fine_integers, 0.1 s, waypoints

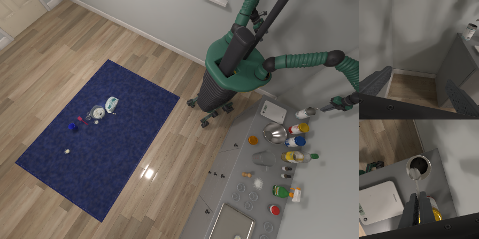R 311 -688 1050, -1 0 -100, 41 -91 -1, 6. L 429 133 1020, 35 -77 -53, -91 -41 -1, 110. Base. Camera -900 -423 2012, 19 23 -95, 86 -51 4
31114,-68799,105038,-30675,-6549,85,639,42907,13284,102023,19863,-12992,11050,10981,0,0,0

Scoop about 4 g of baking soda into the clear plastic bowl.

32836,-69400,103528,-31042,-7097,4372,24,42918,13305,102014,19855,-12992,11051,10980,86,-8,13
